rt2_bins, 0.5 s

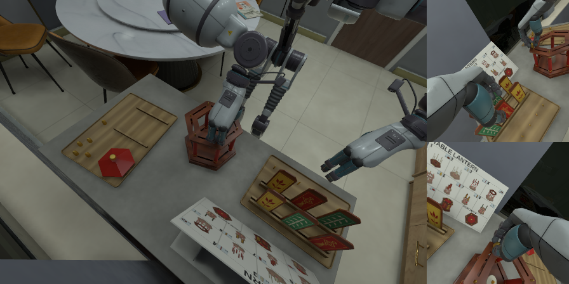R 658 83 208, 2 1 -100, 100 -1 2, 4, tips 21 45 153, 33 71 155, 9 69 154. L 567 404 254, 0 -1 -100, -91 41 0, 40, tips 22 -28 153, 34 -88 155, 9 -88 154. Base. Camera 970 216 704, -48 -24 -85, -57 81 9

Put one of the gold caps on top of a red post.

0 128 128 118 128 128 128 255 128 128 128 128 128 128 128 128 128 128 128 128 128 128 128 169 128 128 128 128 128 128 128 128 128 128 128 128
